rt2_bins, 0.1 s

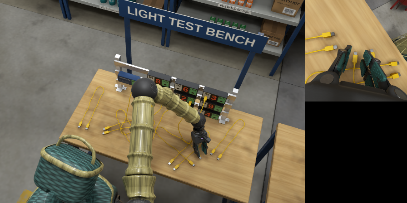R 586 -517 889, -40 -22 -89, -48 88 0, 36. Base. Camera -191 -265 2591, 54 4 -84, 11 -99 3

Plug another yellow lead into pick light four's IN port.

0 127 128 127 127 131 132 173 128 128 128
